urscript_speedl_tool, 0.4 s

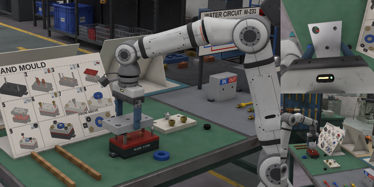R -33 516 1358, 0 100 0, -61 0 79, 84. Base. Camera 624, 0 30 95, 100 -1 0

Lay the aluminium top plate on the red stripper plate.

speedl(in_tool([-0.018, -0.002, 0.001, 0.00, 0.00, 0.00]), a=5)
rq_move(84)
set_base([0.000, 0.000, 0.000])
